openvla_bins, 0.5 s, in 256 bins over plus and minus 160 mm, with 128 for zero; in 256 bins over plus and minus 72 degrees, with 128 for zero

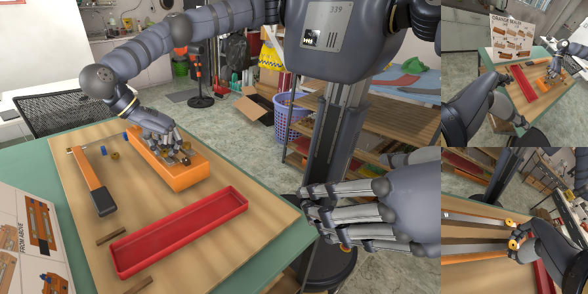R -149 9 624, 3 85 53, 99 -10 10, 19, tips 15 30 125, 24 63 125, 6 64 125, -10 43 56, -22 42 51. L 153 37 278, -17 5 98, 92 -36 18, 96, tips 15 12 123, 21 -106 124, 4 -106 125, -13 -107 122, -28 -104 102. Base. Camera 441, -3 -84 -54

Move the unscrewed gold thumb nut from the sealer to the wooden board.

128 124 125 128 128 128 10 128 128 128 128 128 128 128 128 128 128 128 128 128 128 128 128 128 128 128 128 128 255 128 128 128 128 128 128 128 128 128 128 128 128 128 128 128 128 128 128
